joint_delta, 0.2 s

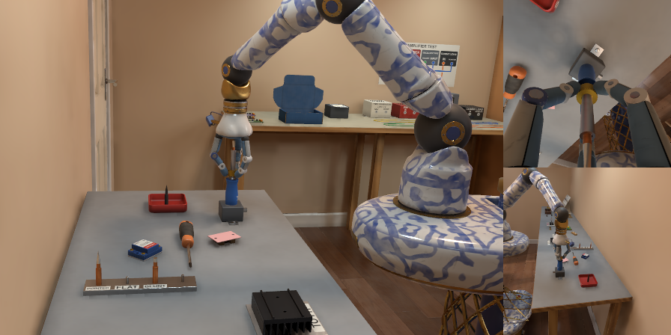R joints -2 39 -40 98 29 54 116, 490 -219 128, 0 -1 -100, -96 -26 1, 21, tips 0 -19 146, 16 9 146, -17 9 146. Torso joints 536. Base. Camera 485 1044 458, -3 -97 -25, -100 2 5

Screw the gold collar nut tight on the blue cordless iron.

R457527432498557524763485t500511496i485492493m514492493 B500500500
